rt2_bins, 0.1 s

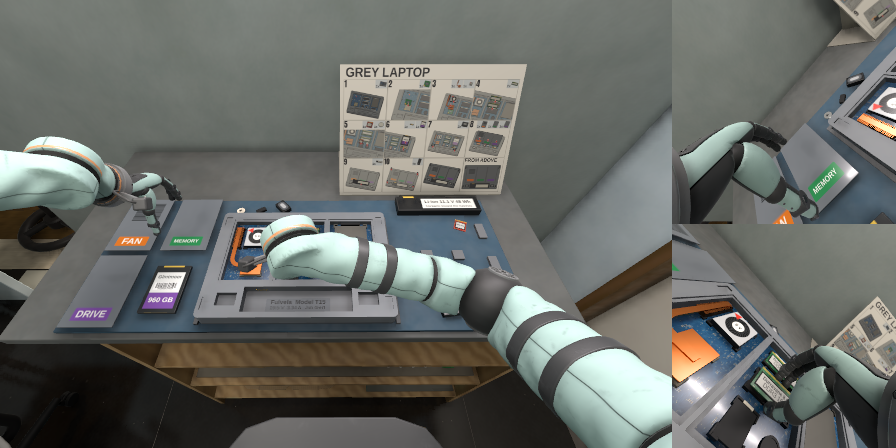R 474 72 46, 10 0 -100, 100 0 10, 27, tips 12 19 105, 20 58 105, 5 59 105. L 512 333 114, 0 0 -100, -100 2 0, 76, tips 13 5 105, 20 -84 105, 5 -84 105. Base. Head 0 43. Camera 140 2 526, 64 0 -77, 0 -100 0

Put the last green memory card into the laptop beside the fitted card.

0 128 128 127 128 128 128 217 128 128 128 128 128 128 128 128 128 128 128 128 128 128 128 14 128 128 128 128 128 128 128 128 128 128 128 128 128 128
